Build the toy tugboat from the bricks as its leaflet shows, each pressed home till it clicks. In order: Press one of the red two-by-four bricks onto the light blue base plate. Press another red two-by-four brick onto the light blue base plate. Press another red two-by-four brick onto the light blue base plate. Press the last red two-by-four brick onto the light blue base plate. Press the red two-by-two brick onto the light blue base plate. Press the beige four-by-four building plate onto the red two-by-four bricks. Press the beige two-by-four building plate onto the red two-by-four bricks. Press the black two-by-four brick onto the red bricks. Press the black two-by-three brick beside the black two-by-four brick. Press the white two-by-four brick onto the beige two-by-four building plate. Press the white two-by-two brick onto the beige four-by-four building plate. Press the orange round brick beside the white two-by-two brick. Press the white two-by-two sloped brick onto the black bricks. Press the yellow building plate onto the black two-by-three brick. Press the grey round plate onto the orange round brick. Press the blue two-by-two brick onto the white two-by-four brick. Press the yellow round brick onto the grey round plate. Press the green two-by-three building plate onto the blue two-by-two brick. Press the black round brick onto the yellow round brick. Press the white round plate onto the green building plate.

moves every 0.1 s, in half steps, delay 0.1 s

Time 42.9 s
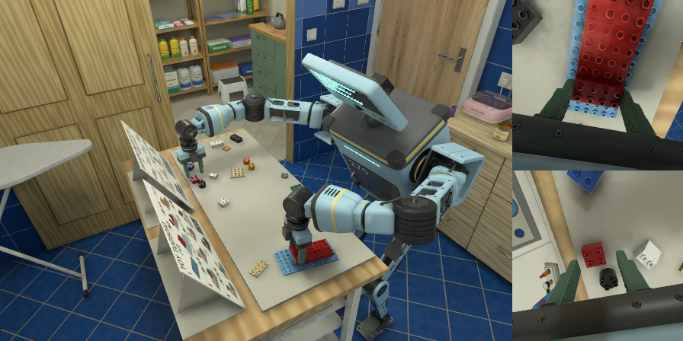C536 R422722554500600500586500550051e490664592 L522724442500600500529500404063e586651402

R497526500500500500460 L506512498
R500514500500500500460 L506508501
R500504500500500500460 L503508505
R499500498500500500490 L502506506
R500500500500500500490 L499506506
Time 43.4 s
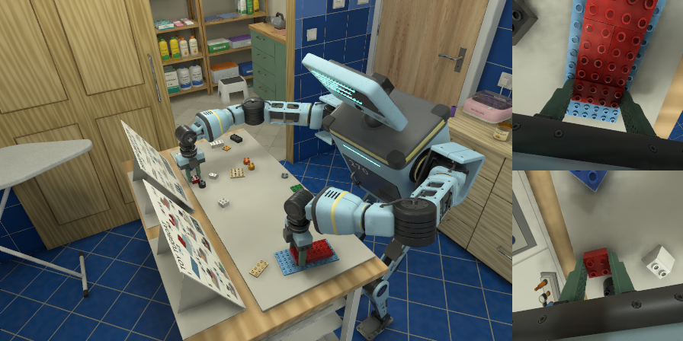C536 R422727554500600500586500551030e490665591 L523725442499600500529500404063e587651402

R500500500500500500490 L498516504
L498528501
L499536498
L499536498
L498538501
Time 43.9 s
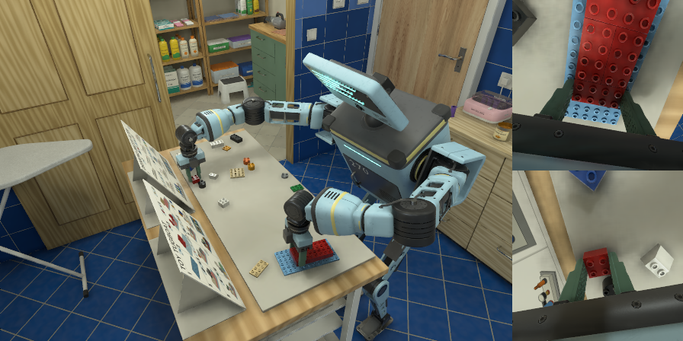C536 R422726554500600500586500551030e490665591 L523726442499600499529500404063e586652402

L498536501
L498522501
L500508500
L498504501
hold
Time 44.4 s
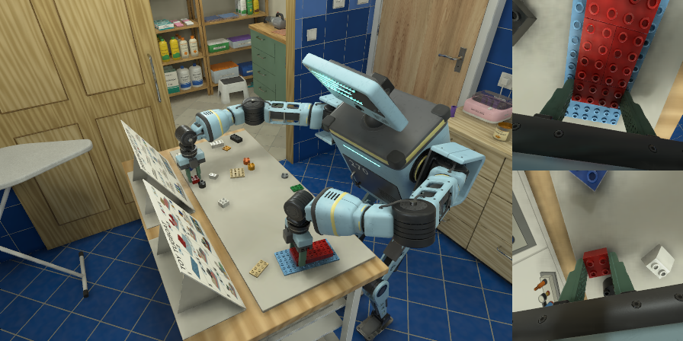C536 R422727554500600500586500551030e490665591 L523726442499600500529500404063e586652402

hold
L500500500500500500500
hold
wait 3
L500500500500500500514
hold
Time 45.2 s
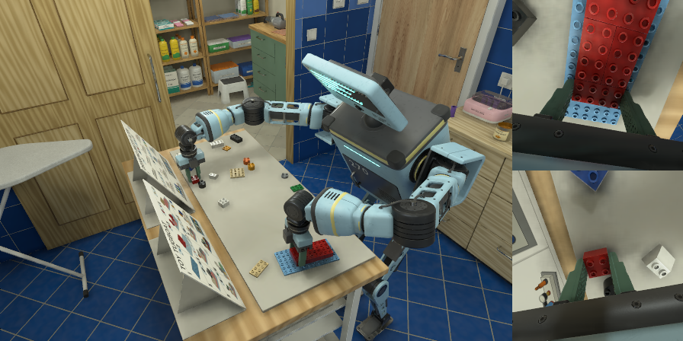C536 R422726554500600500586500551030e490665591 L523726442499600500529500404063e586652402

hold
hold
R500494500 L499496498
R500484500 L499488498502498499500
R500470500 L501474492502488499500
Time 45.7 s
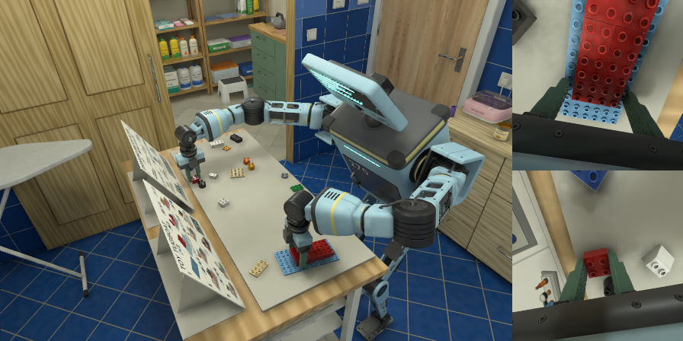C536 R422725554500600500586500551030e490665591 L523725442500600500530500405077e587652401

R502462499 L505460479500474500500
R507464493500496500500 L509456467500458500500
R517476479500492500500 L512460458500448500500
R532484458500486500500 L511468453500442500500
R548490439500480500500 L511474453500440500500e531482485
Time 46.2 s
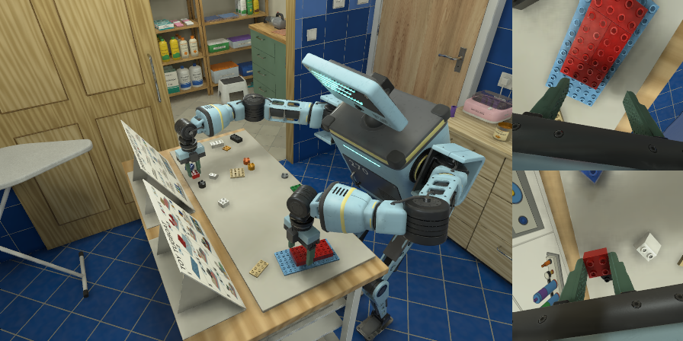C536 R425717549500600500583500556030e490661592 L525715433500600500565500424077e593647398

R562490425500476500500 L511480453500440500506e528484488
R572490411500470500500 L511482453500440500500e526486489
R577492404500468500500 L511484453500442500500e526488489
R579496403499468498500 L511486453500442500500e525490490
R577496402499468498500 L511490453500440500500e525492490
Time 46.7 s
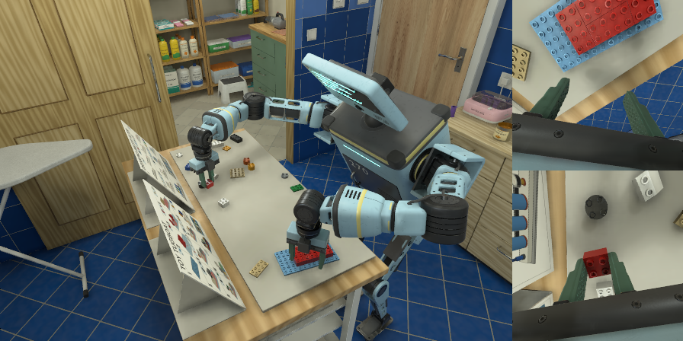C536 R443715528499600500567500574030e490659591 L528710421500600500594500465077e599644396

R576496403500468500500 L511490453500440500500e525494490
R576496403500468500500 L511492453500440500500e523494491
R577500404499468498500 L511494453501442502500e520498491
R577500404499468498500 L511494453501442502500e523496491
R576500403500468500500 L511496453500440500500
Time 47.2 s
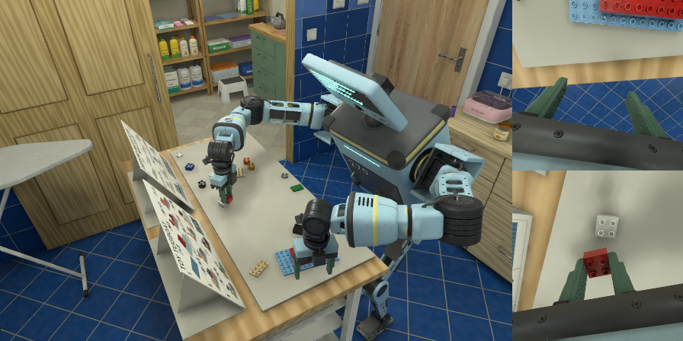C536 R464715501500600500542500591030e488658578 L531708408500600500598500521083e606642393

R576500403500468500500 L510498451500440500500
R576500403500468500500e509494418 L510500451500440500500
R577500404500468500500e514492409 L509502454500442500500
R577500404500468500500e520498410 L510504459500446500500
R576502403499468498500e526502408 L507506465500456500500
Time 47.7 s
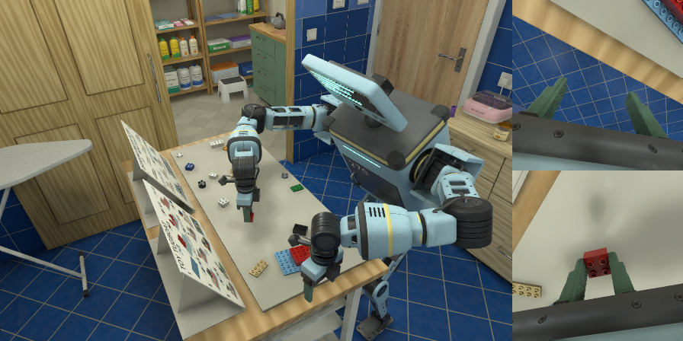C536 R487714472500600501510499600030e491656550 L534708394500600500568500573083e611642391

R576506403499468498500 L506510477500472500500
R576506403500468500500 L504510488500486500500
R574506404498470501500
R568506413498472501500
R559508427500476500500 L498500501500500500500
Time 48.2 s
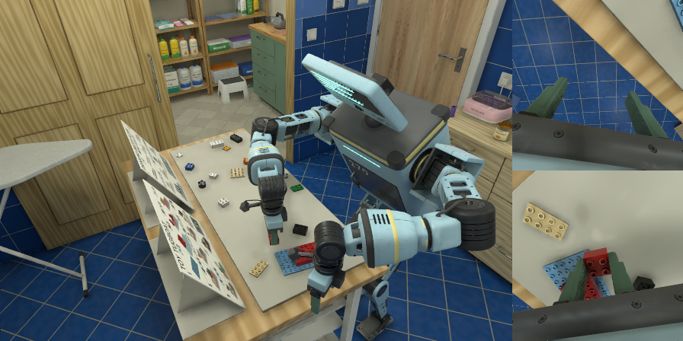C536 R508716447500600501481499598030e503659524 L535709391500600500558500582083e611643390

R544508445500482500500
R526510464497488500500
R513508484497494500500
R504504495
hold
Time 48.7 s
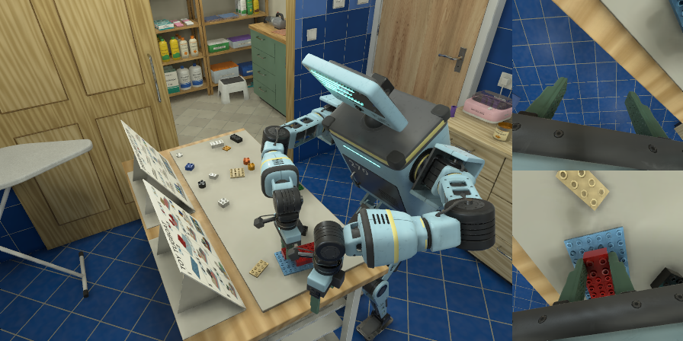C536 R515718438500600500471500596030e509661516 L534709391500600500557500582083e611643390

hold
hold
R500512500
R502524499500498500500
R502526499
R500520500
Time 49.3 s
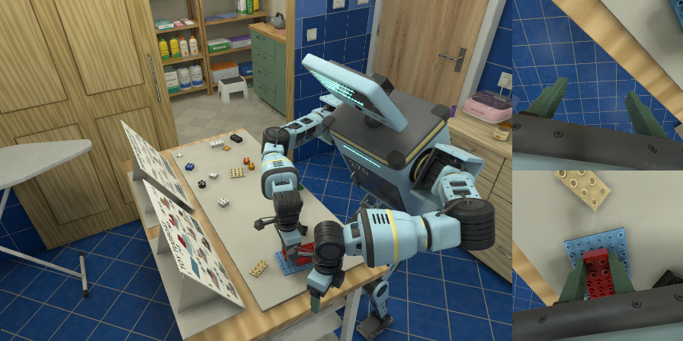C536 R515721438500600500470500596030e509662516 L534709391500600500557500582083e611643390

R504516499
R506514498
R506508501
R503504505
R502504506
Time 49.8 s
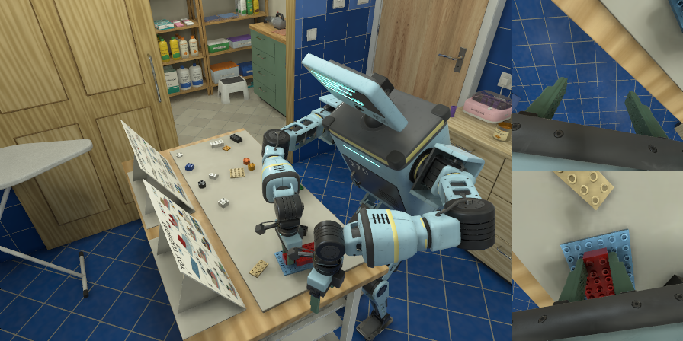C536 R516724438500600500470500595030e509664516 L534709391500600500557500582083e611643390

R499504506
R500514503
R499522498
R499526498 L500500500
R499528498
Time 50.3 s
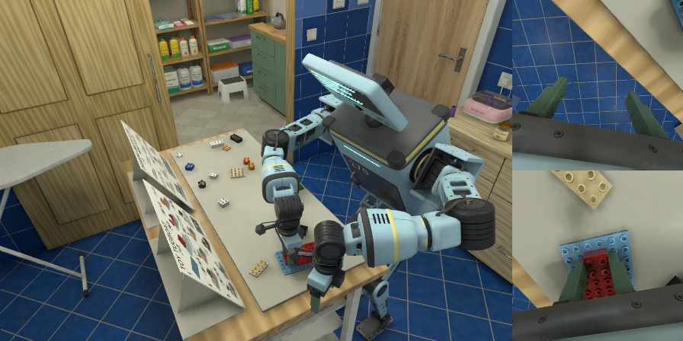C536 R516725438500600500470500595030e509665516 L534709391500600500557500582083e611643390

hold
R499526498
R499516498
R499504498
R499502498
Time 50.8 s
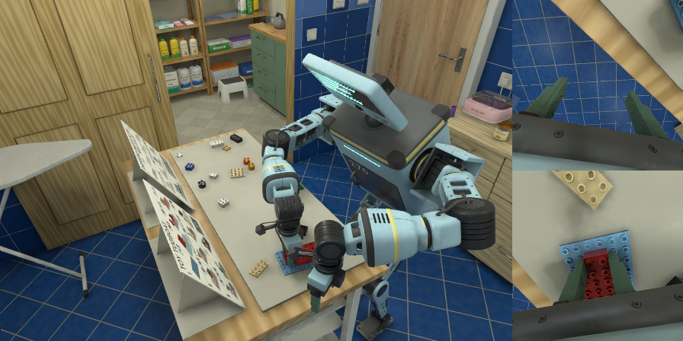C536 R516725438500600500470500595030e509665516 L535709391500600500558500582083e611643390

hold
hold
hold
R499502498500500500514
hold
hold
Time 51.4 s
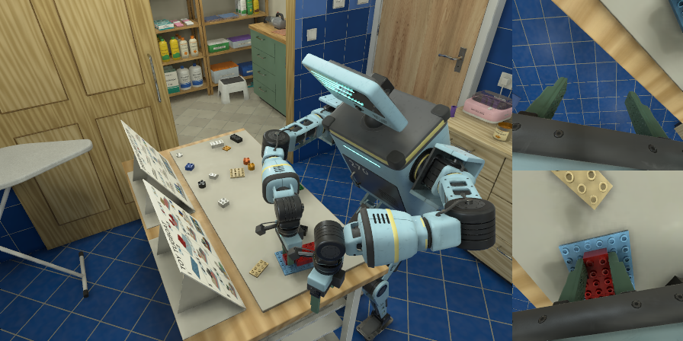C536 R516725438500600500470500595033e509665516 L534709391500600500557500582083e611643390

hold
R500496500
R500486500
R498476501
R495470513
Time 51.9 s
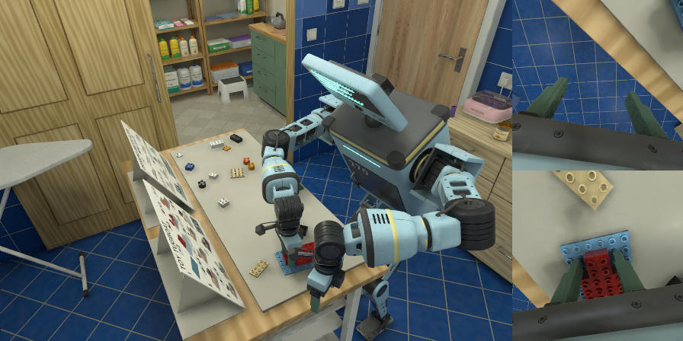C536 R516723438500600500470500595044e509663516 L534709391500600500557500582083e611643390

R490468531500502500500
R479472561500504500500e459470556
R469478585500504500500e445474585
R462484605500504500500e440482603
R460488616502504499538
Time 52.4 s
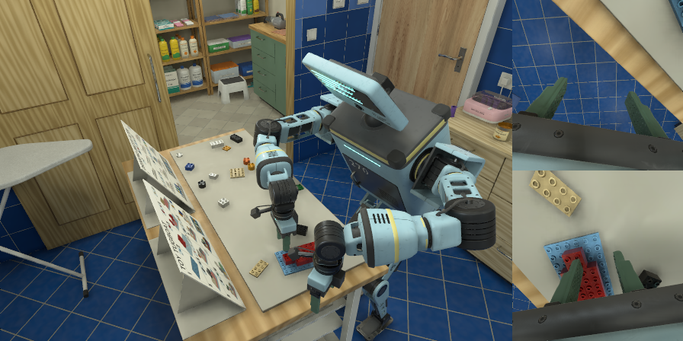C536 R510716453500600499472500596044e497657534 L534710391500600500557500582083e611643390

R457490620502506499500
R459494622502506499500
R459496622500506500500
R457498620500506500500e483498622
R457500620e493500622
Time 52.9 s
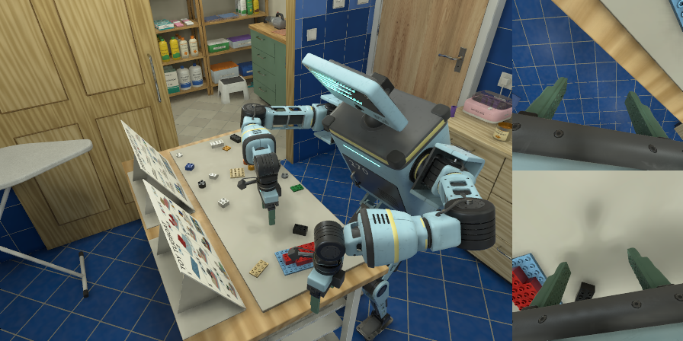C536 R498714485500600499478501597082e488656567 L534709391500600500557500582083e611643390

R459500619502504499500e506502620
R459502619502506499500
R457502620502506499500
R459504619503506500500
R459504619503506500500
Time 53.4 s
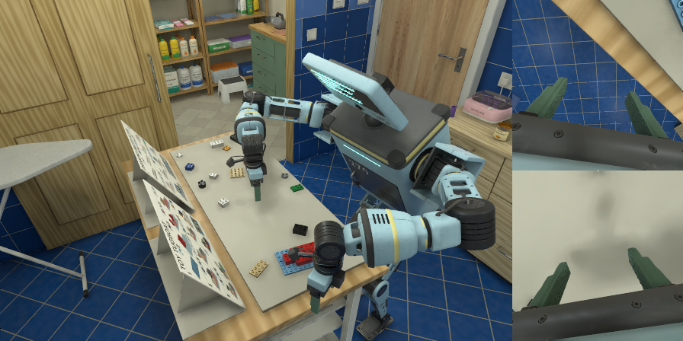C536 R486714518500600500482500598082e492659599 L534709391500600500557500582083e611642390

R458506618500504500500
R458508618500504500500e552512598 Le500502500
R460508616500506500500
R460508614500506500500
R464512601502504499500
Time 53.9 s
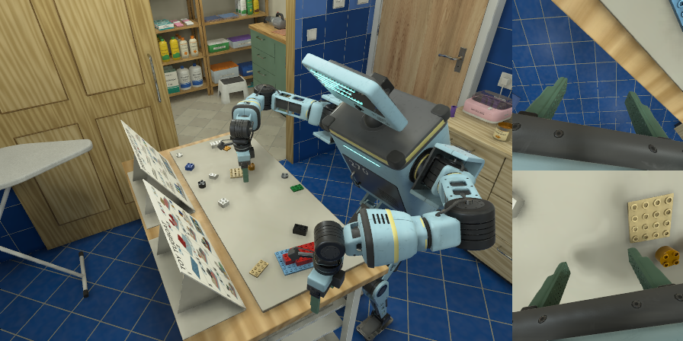C536 R476716547500600499487501599082e503662621 L534710391500600500557500582083e611643390

R470514582503504500500
R480512555
R489510532
R493506515
R498502504
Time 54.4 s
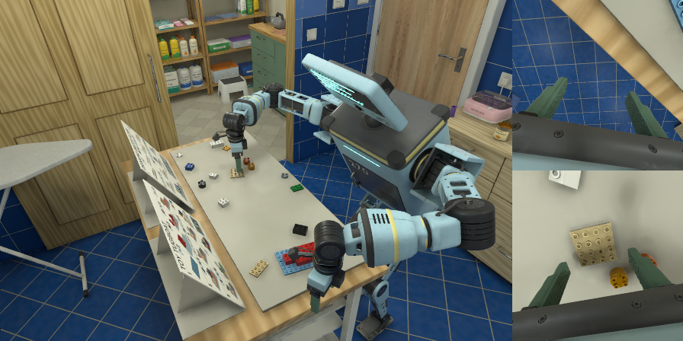C536 R469719567500600500489500599082e513666632 L534709391500600500557500582083e611643390

hold
hold
R495508493
R492518489
R492528489
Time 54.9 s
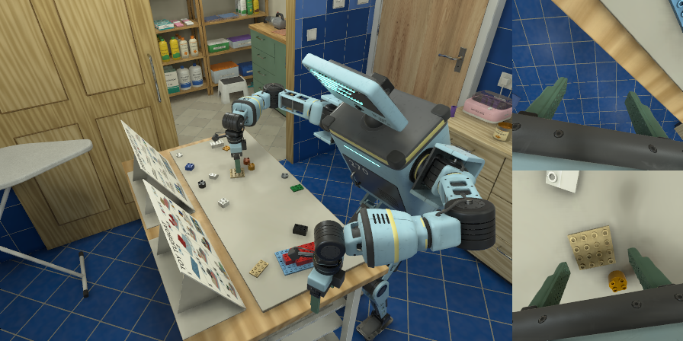C536 R468721566500600501489499599082e511666631 L534709391500600500557500582083e611643390

R494534492
R498532497
R500526500
R500514500
R500506500
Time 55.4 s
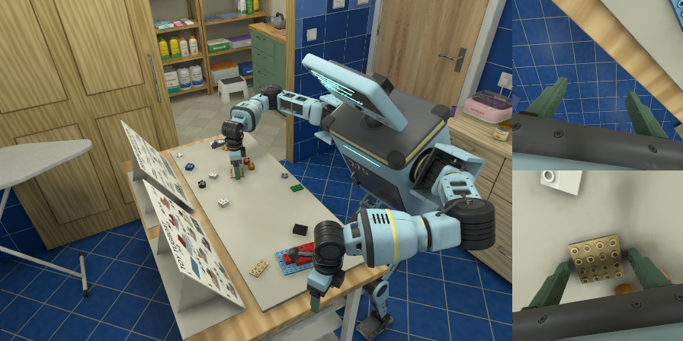C536 R467728565500600500489499599082e510667630 L534709391500600500558500582083e611643390

hold
R500500500500500500460
R500500500500500500460
R500500500500500500460
R500500500500500500460
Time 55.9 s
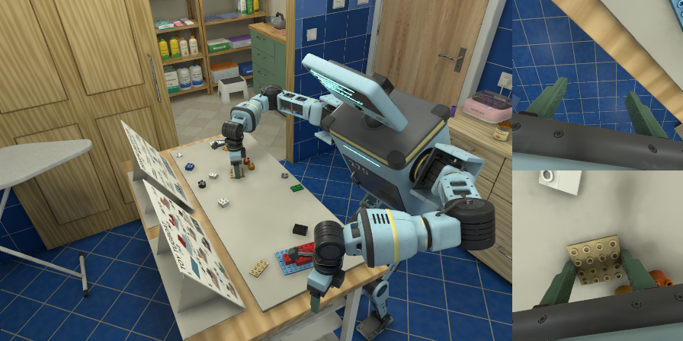C536 R467729565500600500489500599063e510667630 L534709391500600500557500582083e611643390

R500500500500500500490
R500500500500500500490
R500500500500500500490
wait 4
R502490496
R508480487
R522474465500498500500
R536474443e478486476
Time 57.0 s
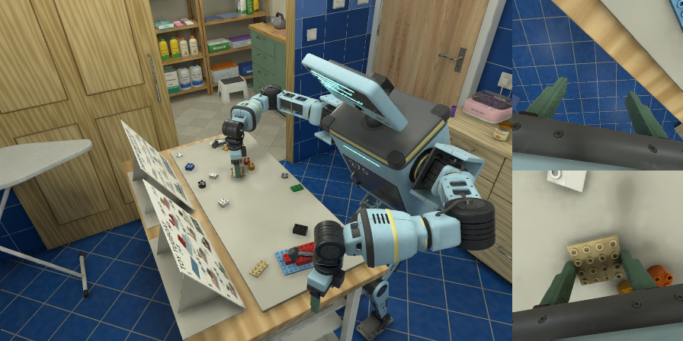C536 R470725561500600500489500599063e509667628 L534709391500600500557500582083e611643390

R548474422500496500500e469480463 Le501496502
R558478408
R563482402499496498500
R562484397499494498500
R564488396500494500500e453482416
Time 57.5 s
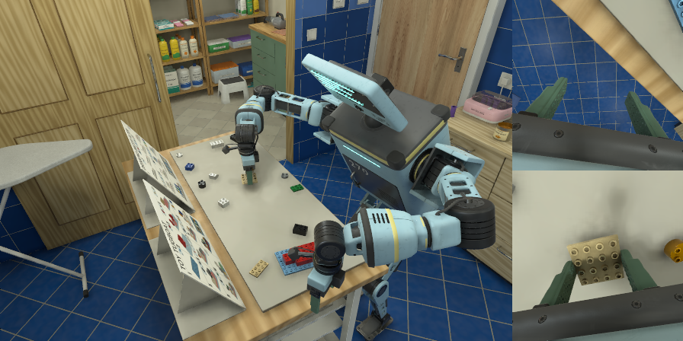C536 R483720540500600500486500599063e501663618 L534709391500600500557500582083e611642391

R564490396500494500500e456480409
R564490396e463480399
R564492399499496498500e470482394
R562492397499494498500e476484390
R564494396500494500500e483488382
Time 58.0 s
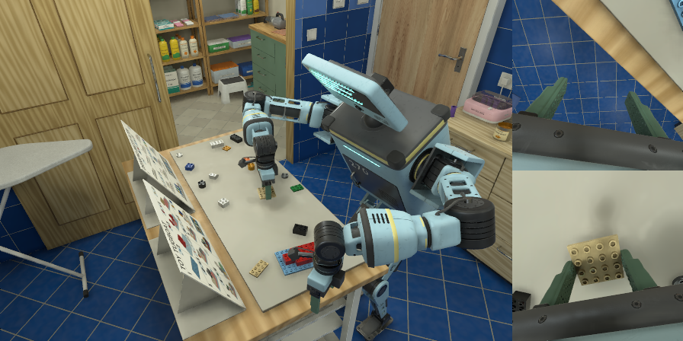C536 R503717509500600500480500598063e489657585 L534709391500600500557500582083e611642391

R564496396500494500500e493492378
R564496396e502492381
R562496397497496500500e514490380
R564498396498494501500
R562500397500494500500
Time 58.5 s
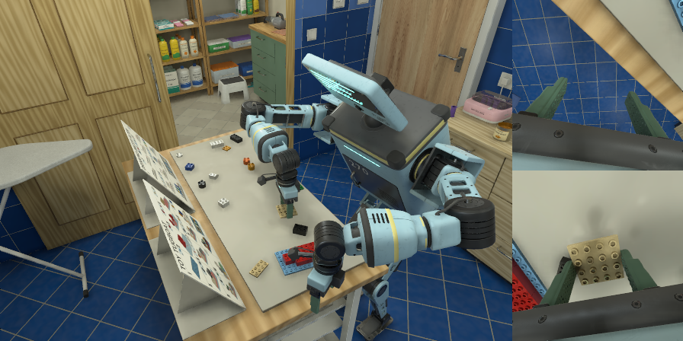C536 R521716480500600501476499597063e491655552 L534709391500600500557500582083e611642391

R564500396499494498500
R564502396497494500500
R562504400498494501500
R554506413e554502413
R543508428499496498500
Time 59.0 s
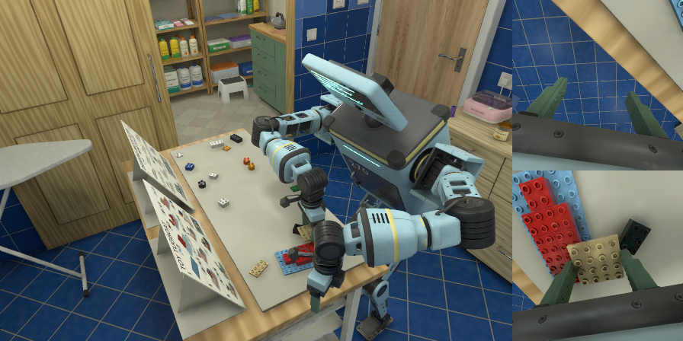C536 R538717454500600501471499596063e504656523 L534709391500600500557500582083e611642391

R527508452
R515508472
R506506488498500501500
hold
hold
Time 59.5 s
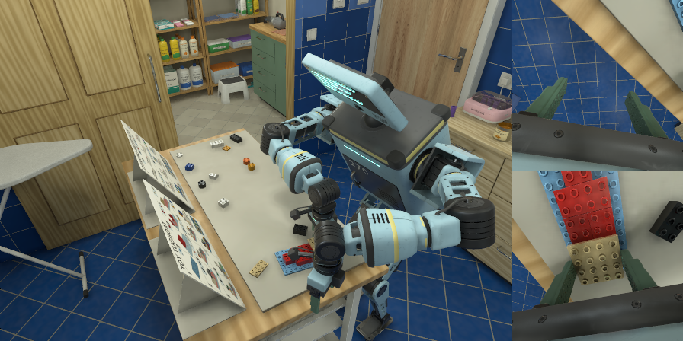C536 R543719446500600500470500595063e509658517 L534709391500600500558500582083e611642391

hold
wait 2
R501510502502500499500
R501518502500498497500
R500516500
R497510500500500500500
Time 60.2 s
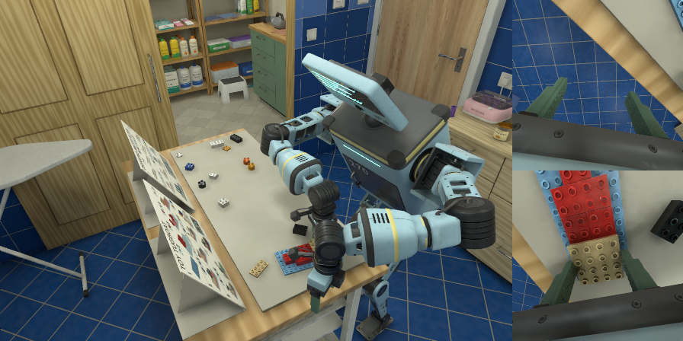C536 R543721447501600500469500595063e509659517 L534709391500600500557500582083e611642391

R502506499
R504506499
R502504503
R500504507
R500504503
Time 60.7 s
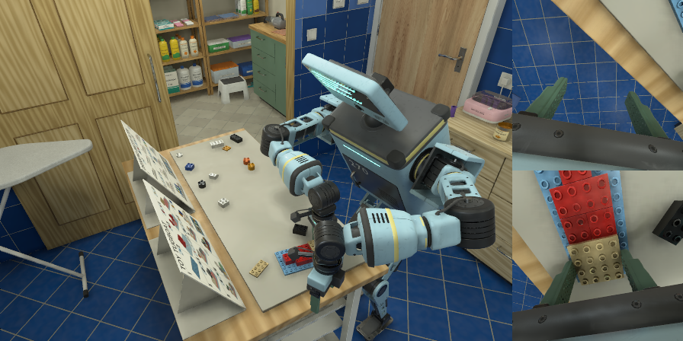C536 R543721447501600500469500595063e508659517 L534709391500600500557500582083e611642391

R500506497
R500520497
R499532498
R499540498
R500546500
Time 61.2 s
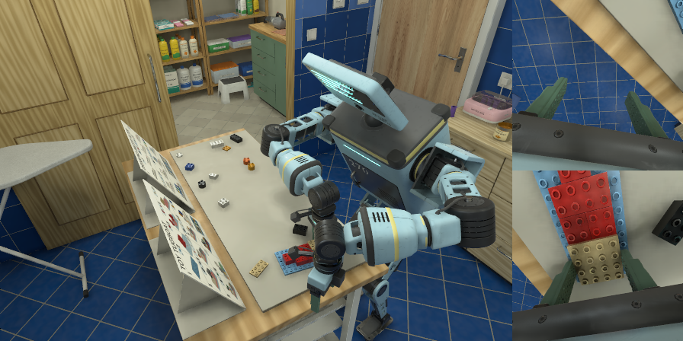C536 R543722447501600500469500595063e509660517 L535709392500600500558500582083e611642391

R500544500
R500538500
R499522498
R499506498
R500502500
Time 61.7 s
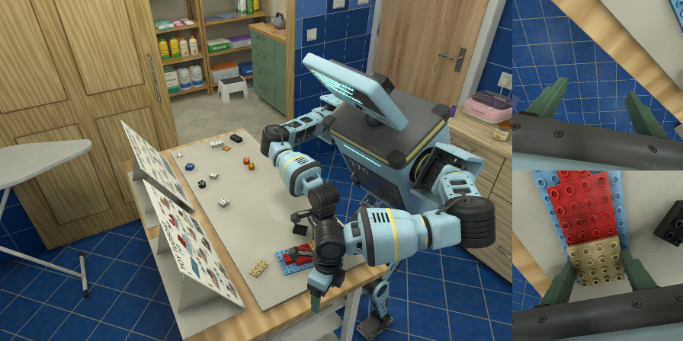C536 R543723447501600500469500595063e508660517 L534710391500600500557500582083e611642391

hold
hold
hold
R500502500502500499513
hold
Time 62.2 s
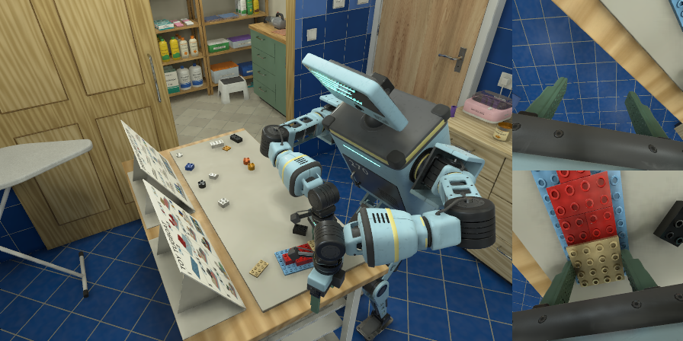C536 R543723447501600500469500595063e508660517 L534709391500600500557500582083e611642391

hold
hold
R502498499
R500490500
R500480500
R500476500500500503500
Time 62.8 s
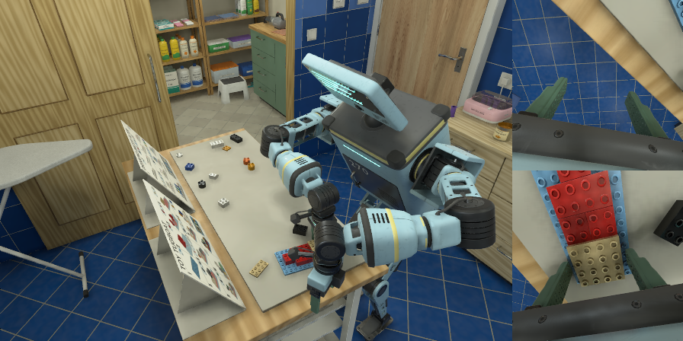C536 R543721447501600500469500595076e509659517 L534709391500600500557500582083e611642391

R499478498
R499486498
R500496500
hold
R500502500500500500464
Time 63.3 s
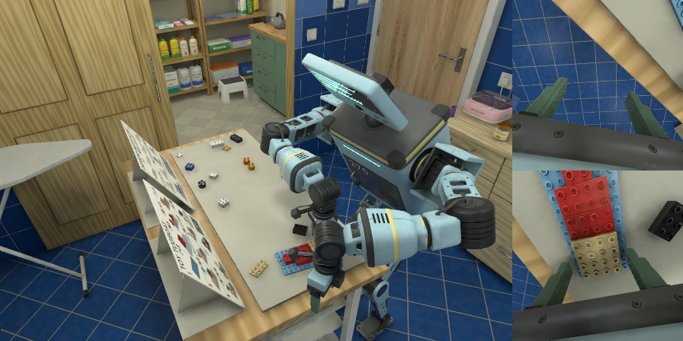C536 R543718447500600500469500595076e509658517 L534709391500600500557500582083e611642391

hold
R500500500
hold
hold
hold
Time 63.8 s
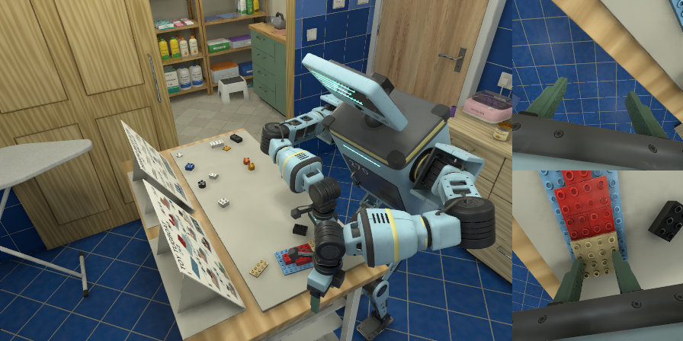C536 R543718447500600500469500595040e509658517 L534709391500600500557500582083e611642391

R500502500
R500510500
R500518500
R500522500
R500526500
R500534500
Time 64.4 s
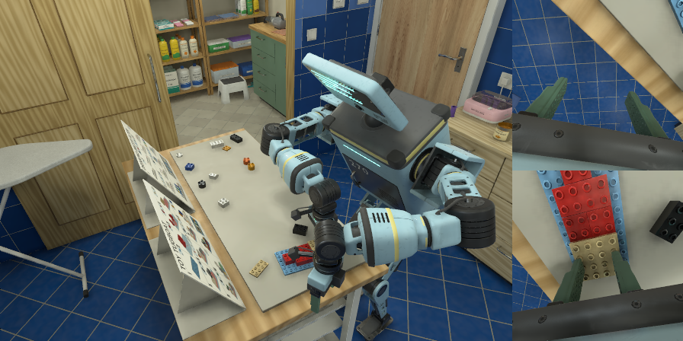C536 R543719447500600500469500595040e509659517 L535709391500600500557500582083e611642391

R500542500
R500546500
R500544500
R500546500499500498500
R500546500496500498500
R500548500502500499500
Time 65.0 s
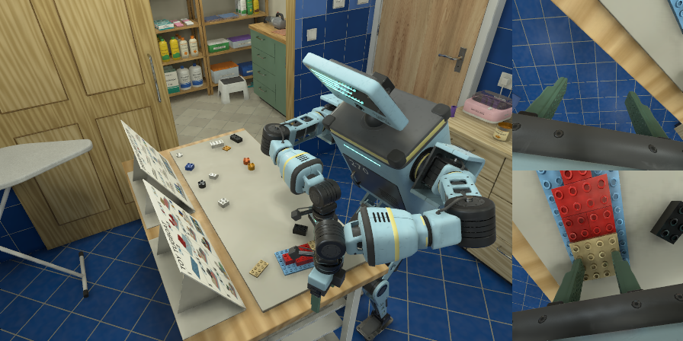C536 R543720447499600499469501595040e509659517 L535709392500600500557500582083e611642391

R500546500507500500500
R500546500504500499500
R498542501502500499500
R498528501502500499500
R498512501
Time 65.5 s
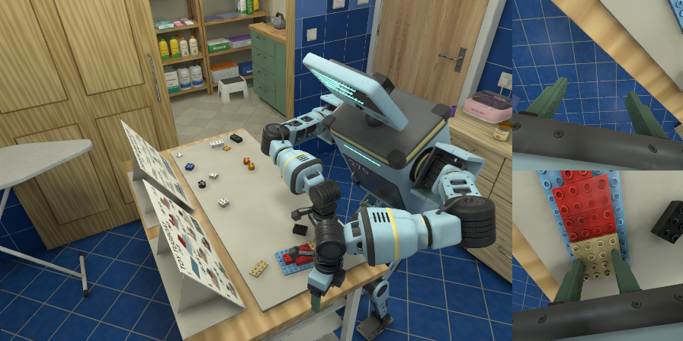C536 R543720447500600500469500595039e509659517 L535709391500600500557500582083e611642391

R498498501e500492503
R498486501e501484502
R500484500
hold
hold
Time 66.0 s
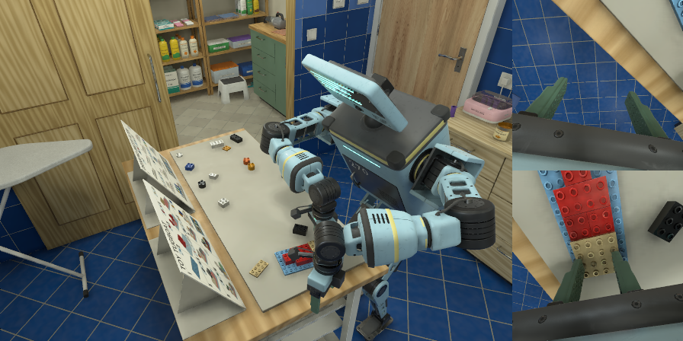C536 R543718447500600500469500595040e509657517 L534709391500600500557500582083e611642391

hold
R496496508500504500540 L493502507
R491494521500508500540 L481502518
R482492544500516500540 L464502535
R473492566500526500500 L448502551
